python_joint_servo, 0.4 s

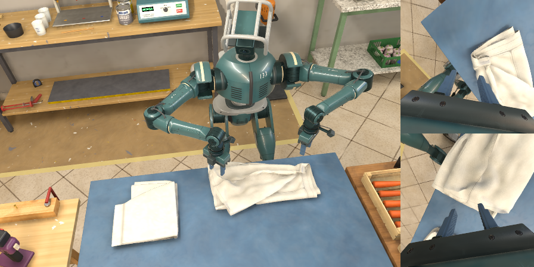R joints 89 48 -85 106 -90 94 103, 449 -203 116, 1 0 -100, 70 71 0, 49. L joints 106 54 -104 119 -82 84 109, 393 208 121, 0 -1 -100, 71 -70 0, 49. Torso joints 328. Base. Camera 1362 -295 1289, -70 2 -72, 10 99 -6
right.servo_j([1.554, 0.837, -1.480, 1.851, -1.567, 1.648, 1.791])
right.gripper.move(0.049)
left.servo_j([1.858, 0.938, -1.819, 2.074, -1.426, 1.473, 1.899])
left.gripper.move(0.049)
torso.move(0.328)
base.move(0.000, 0.000, 0.000)

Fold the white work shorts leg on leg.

right.servo_j([1.552, 0.836, -1.481, 1.849, -1.568, 1.647, 1.808])
left.servo_j([1.852, 0.914, -1.818, 2.035, -1.408, 1.483, 1.908])
left.gripper.move(0.052)
